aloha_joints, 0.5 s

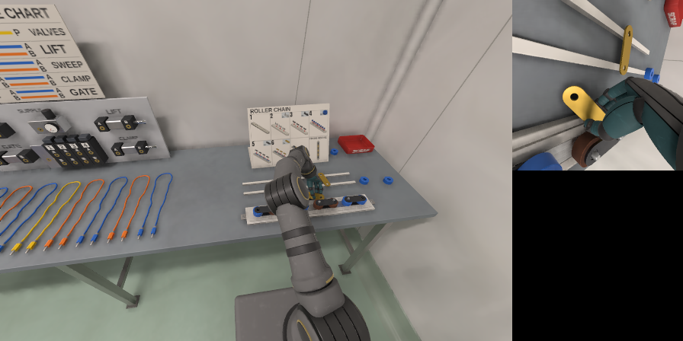R joints -14 60 -44 69 4 66 29, 502 -179 29, -62 -3 -78, 47 -82 -34, 8, tips 13 30 103, 17 50 104, 3 52 104. Torso joints 551. Base. Head -8 43. Camera 22 147 669, 72 -10 -68, -14 -99 0
[-0.248, 1.049, -0.761, 1.204, 0.064, 1.149, 0.499, 0.10, 0.013, 0.030, 0.103, 0.017, 0.050, 0.104, 0.003, 0.052, 0.104, 0.551, 0.000, 0.000, 0.000, -0.138, 0.752]

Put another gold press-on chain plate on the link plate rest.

[-0.233, 1.053, -0.761, 1.154, 0.063, 1.188, 0.492, 0.00, 0.013, 0.035, 0.101, 0.017, 0.046, 0.103, 0.003, 0.049, 0.104, 0.551, 0.000, 0.000, 0.000, -0.139, 0.751]
